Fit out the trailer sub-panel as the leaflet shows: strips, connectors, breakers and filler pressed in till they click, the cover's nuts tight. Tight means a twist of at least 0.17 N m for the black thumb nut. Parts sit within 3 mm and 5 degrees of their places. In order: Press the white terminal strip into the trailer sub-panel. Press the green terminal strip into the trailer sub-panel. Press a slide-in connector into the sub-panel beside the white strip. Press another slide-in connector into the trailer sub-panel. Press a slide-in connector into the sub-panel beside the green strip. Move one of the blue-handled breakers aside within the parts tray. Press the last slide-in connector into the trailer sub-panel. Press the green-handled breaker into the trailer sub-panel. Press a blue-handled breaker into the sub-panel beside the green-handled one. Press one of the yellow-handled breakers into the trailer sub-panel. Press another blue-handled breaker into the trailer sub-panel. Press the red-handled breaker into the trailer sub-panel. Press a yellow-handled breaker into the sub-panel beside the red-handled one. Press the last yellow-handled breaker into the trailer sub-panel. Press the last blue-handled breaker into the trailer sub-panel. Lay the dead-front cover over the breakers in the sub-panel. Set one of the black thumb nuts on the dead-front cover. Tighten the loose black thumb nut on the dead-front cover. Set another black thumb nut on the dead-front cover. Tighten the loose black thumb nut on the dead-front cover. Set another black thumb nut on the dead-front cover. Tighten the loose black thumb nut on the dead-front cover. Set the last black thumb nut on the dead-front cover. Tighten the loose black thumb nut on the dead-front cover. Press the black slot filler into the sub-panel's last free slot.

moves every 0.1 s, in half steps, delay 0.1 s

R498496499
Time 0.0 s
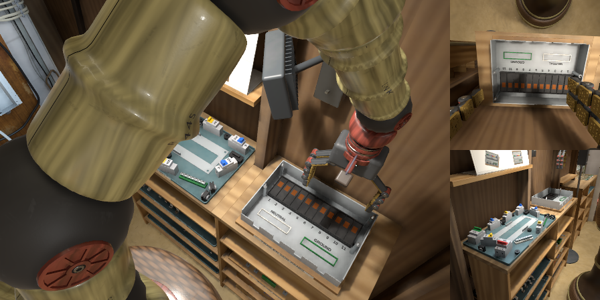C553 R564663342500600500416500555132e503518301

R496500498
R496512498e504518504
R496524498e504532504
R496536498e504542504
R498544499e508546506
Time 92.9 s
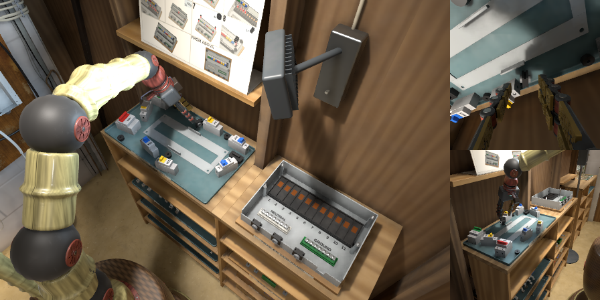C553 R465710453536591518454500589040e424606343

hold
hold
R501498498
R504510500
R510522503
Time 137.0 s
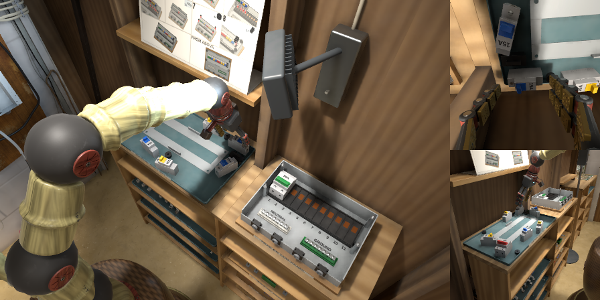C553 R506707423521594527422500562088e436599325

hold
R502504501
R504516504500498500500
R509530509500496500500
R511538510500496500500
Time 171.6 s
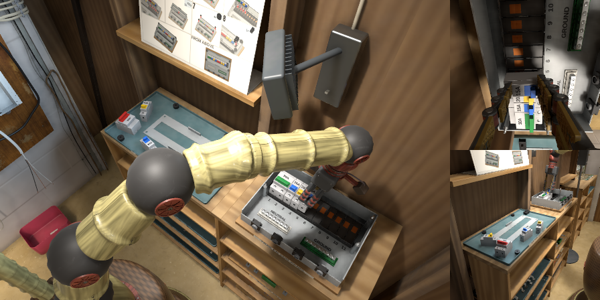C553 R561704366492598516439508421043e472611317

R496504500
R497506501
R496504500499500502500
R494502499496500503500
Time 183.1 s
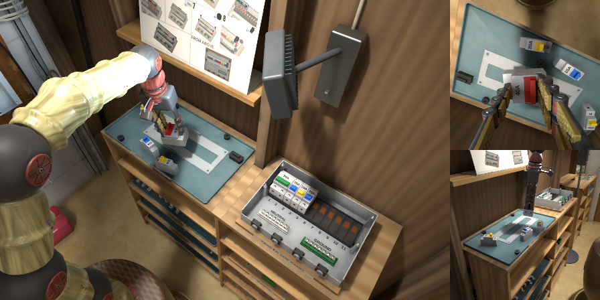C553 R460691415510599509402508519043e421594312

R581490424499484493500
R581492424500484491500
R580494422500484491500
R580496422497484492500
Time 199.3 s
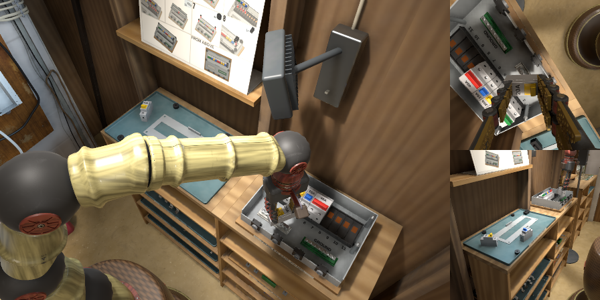C553 R542692345509599507408511462043e441595304

R604506481492470498500
R601508491491468500500
R592512504490466502500
R581516516492466503500
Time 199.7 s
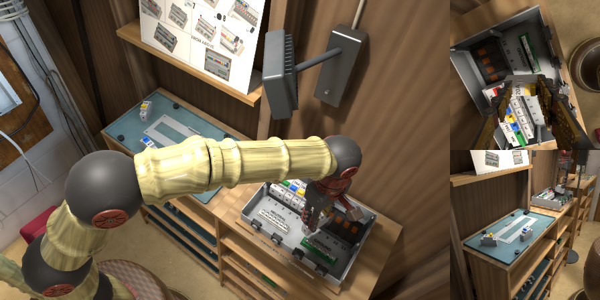C553 R564694343507600503420507440043e461602310

R562518532494470504500
R545518540496474504500
R528520541497478505500
R517520538500482504500
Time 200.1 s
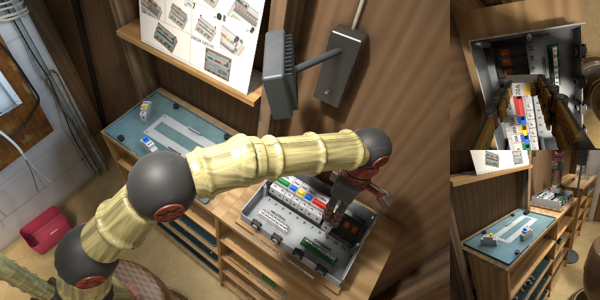C553 R575699350501600500434501425043e476611316

R509518527503488504500
R502516514502494501500
R500508504
R497500501500500500500
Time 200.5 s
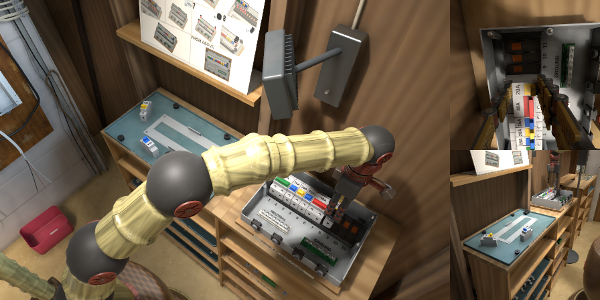C553 R577703354500600500438500421043e479614318

hold
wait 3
R496494500
R493494501
hold
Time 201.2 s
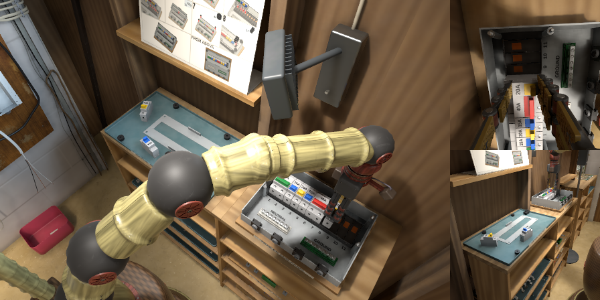C553 R577703354500600500438500421043e479614318

hold
hold
R496496500504500497500
R496498500504500496500
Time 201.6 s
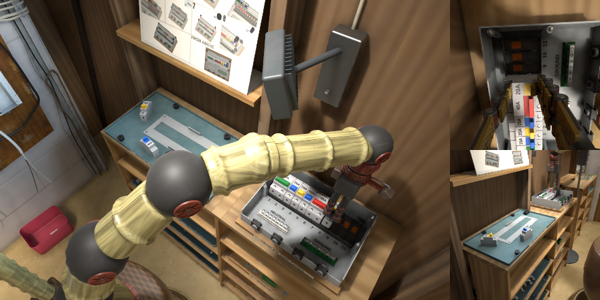C553 R577703355500600501438500421043e479613318

R493498501507500495500
R491500500507500495500
R493498501505500494500
R493498501505500494500
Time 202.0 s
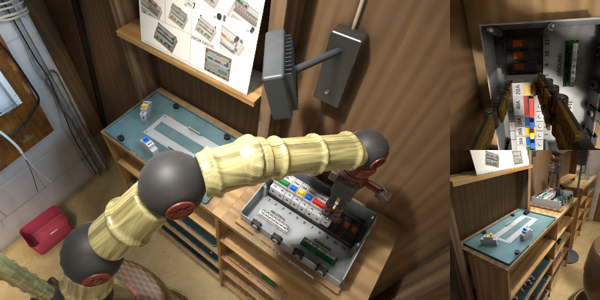C553 R576704355503600505438506422043e476612317

R496502500
R496506500
R496508500499500502500
R496504500496500504500
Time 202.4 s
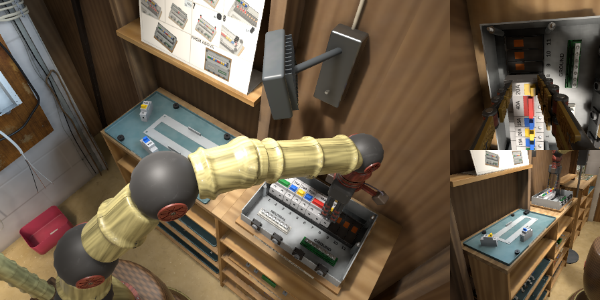C553 R575705355506600507439509422043e475611316

R496502500492500507500
R498504504488500510500
R498508504491500509500
R497512501495500506500
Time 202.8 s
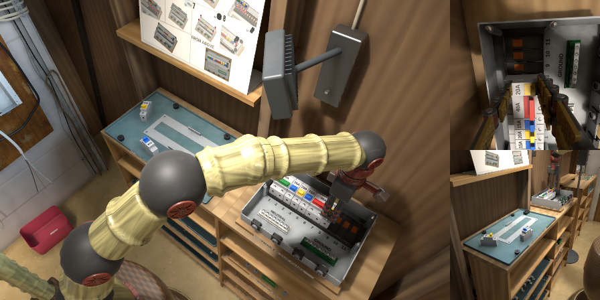C553 R576706355502600502439502421043e478613318

R496514500499500502500
R496518500500500500500
R496524500
R496530500
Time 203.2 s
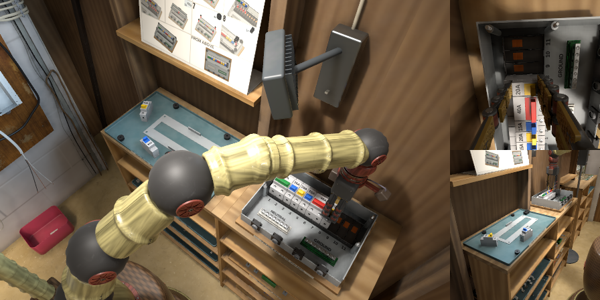C553 R576707356500600500439500421043e480615319

hold
hold
R496520500500500500500
R496508500
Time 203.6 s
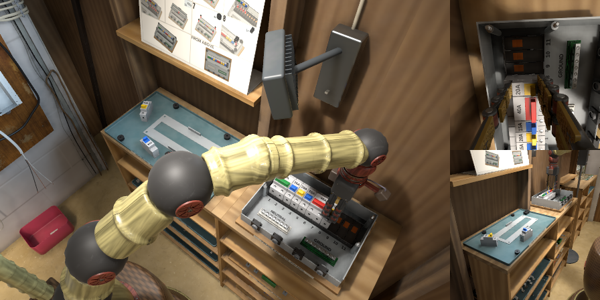C553 R576707356500600500439500421043e481615320

R496496500
R496488500
R496486500
hold
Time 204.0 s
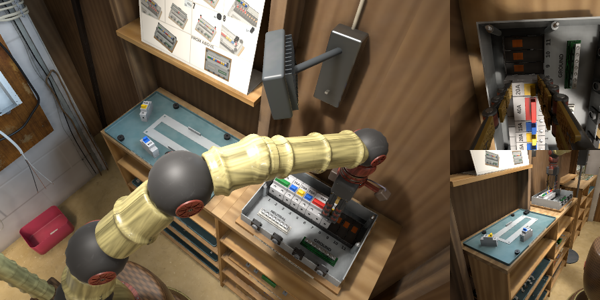C553 R576707356500600500439500421043e479614319

hold
R496486500500500500512
hold
hold
hold
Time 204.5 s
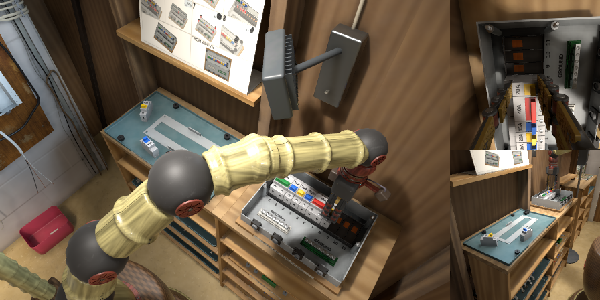C553 R576707356500600500439500421043e479614319

hold
hold
hold
hold
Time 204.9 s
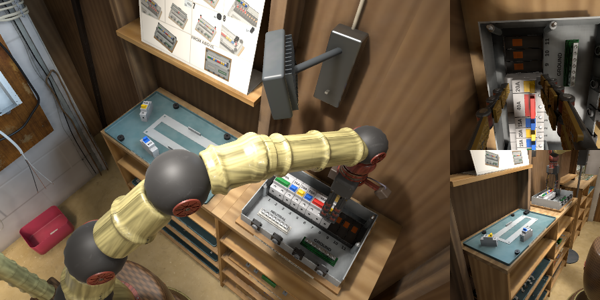C553 R576705356500600500439500421055e479614319

R498488499
R496472498
R483462503504500497500
R458466512509498496500
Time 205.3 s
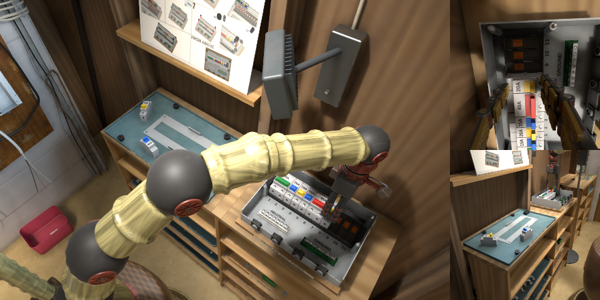C553 R576703356500600500439500421056e479614319

R431476521516494495500
R414488528520492492500
R405496533520490492500
R400502539520490492500
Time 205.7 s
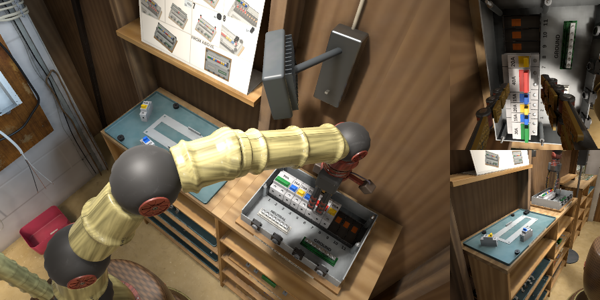C553 R564699360505599511442511420055e465605315

R400504543518492491500
R401502544515492492500
R401500549513492493500
R404500552510492494500
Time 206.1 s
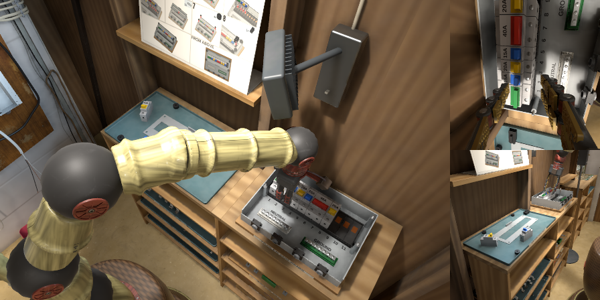C553 R540700371511596525449527418055e442597309

R407500556507492495500
R409498557504492496500
R410498558502492496500
R411496560502492496500
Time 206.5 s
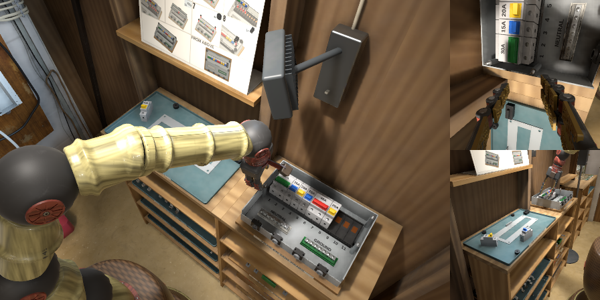C553 R520701383515594529455533417055e430595306

R412494563501492498500
R412494563499492497500
R414492564497492496500
R416492565496494498500
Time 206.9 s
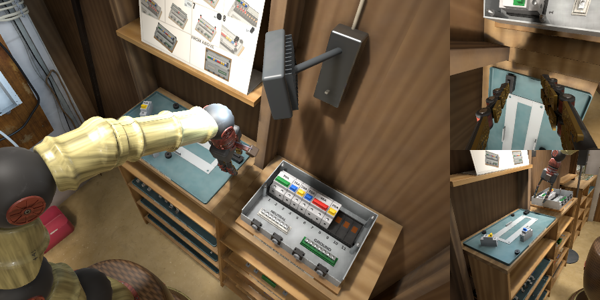C553 R501700397516594529461533414055e424594305

R417492566496494500500
R419492567496494500500
R419492567494492499500
R417492566494492499500
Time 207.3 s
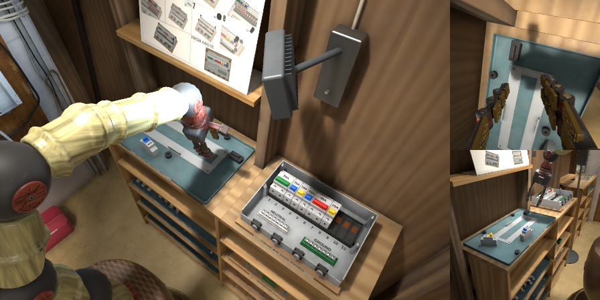C553 R485699410517595526464531412056e424594308

R417492566494494499500
R419490567496494500500
R421490568495492502500
R421492568493492501500
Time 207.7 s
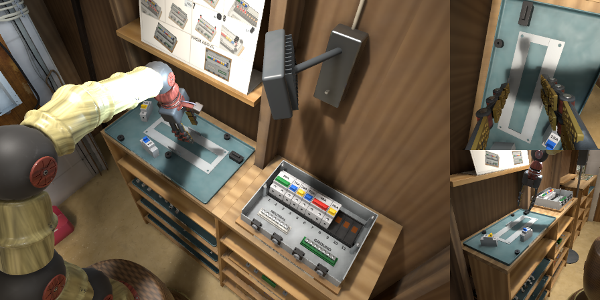C553 R467698425518596522469526409055e423595317

R421492568493494501500
R419492567493494501500
R421490568493494501500
R421492568493494501500
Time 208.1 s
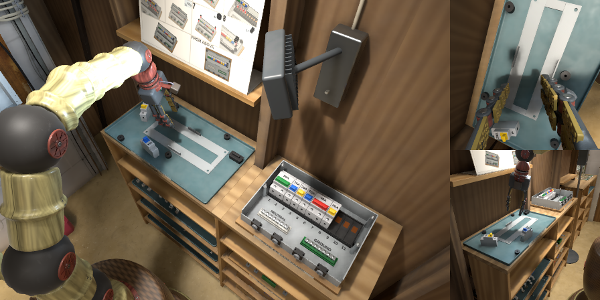C553 R447697443517597515474519405055e420599334

R421492568493492501500
R421492568493492501500
R428494562494494499500
R435498557496494500500
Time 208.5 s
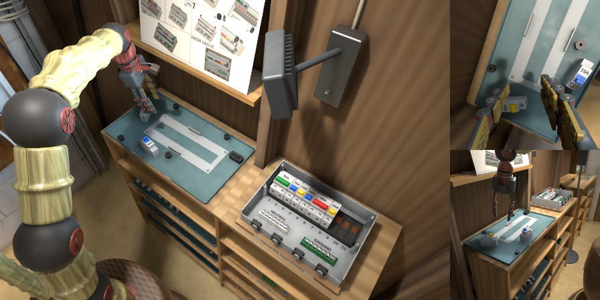C553 R432696456517598510479514403055e417604346

R444500548495496502500
R456502538495496502500
R470506528
R480510517500498500500
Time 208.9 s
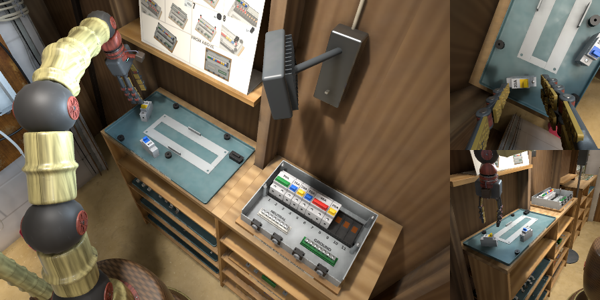C553 R419697469517598505482508402055e412612361

R492508507
R497502501
R501496498
hold
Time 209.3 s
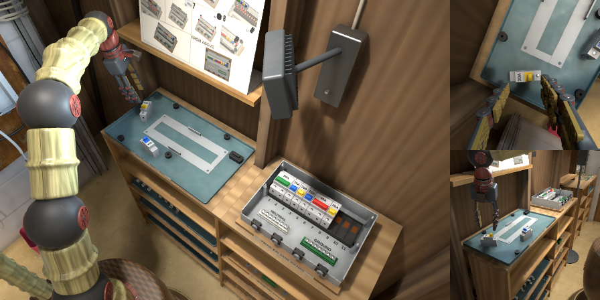C553 R417699471517598505483508402055e411613362

hold
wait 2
R504496496
hold
hold
